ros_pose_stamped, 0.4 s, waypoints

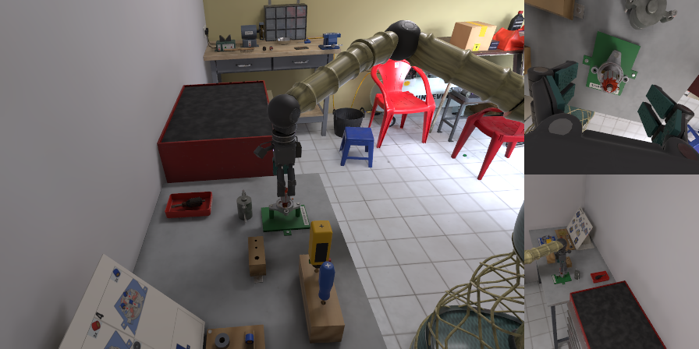R 844 -29 148, 0 0 -100, 29 -96 0, 100. Camera 729 699 695, 20 -79 -57, -98 -22 -4
pose: {position: {x: 0.8444, y: -0.0286, z: 0.1478}, orientation: {x: -0.989, y: -0.147, z: 0.000, w: 0.002}}
gripper: {position: 0.1000}

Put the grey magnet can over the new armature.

pose: {position: {x: 0.9264, y: -0.0232, z: 0.1448}, orientation: {x: -0.989, y: -0.146, z: -0.005, w: 0.003}}
